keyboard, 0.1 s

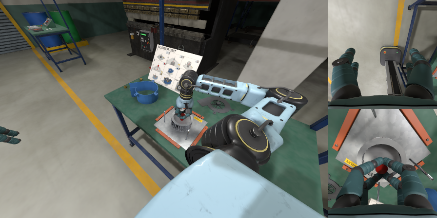R 104 465 404, 0 100 0, -100 0 -1, 0, tips 20 -4 129, 19 7 129, -19 6 130, -19 -5 130. L -483 285 114, 0 100 0, 66 0 75, 112, tips 19 66 131, 19 -66 131, -19 -66 131, -19 66 131. Base. Head -49 46. Camera 551, 0 72 70, 100 0 0

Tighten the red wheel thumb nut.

R> z13 thumb 0 -1 0 index 0 1 0 middle 0 1 0 ring 0 -1 0
